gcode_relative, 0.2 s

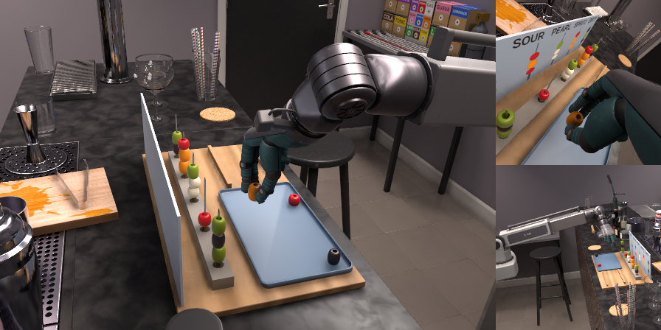R 746 -254 120, 14 -1 -99, -10 -99 0, 15, tips 15 32 122, 24 62 123, 7 62 123, -8 29 70, -17 31 62. Base. Camera 1088 220 471, -50 -73 -47, -84 55 4

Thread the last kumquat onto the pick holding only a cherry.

G91 G1 X19.3 Y-27.2 Z22.1 A0.0 B0.0 C0.0 S0.2
M100 (thumb) -0.3 1.0 -1.3
M100 (ring) 0.2 0.0 -1.2
M100 (little) 0.5 0.9 -1.1
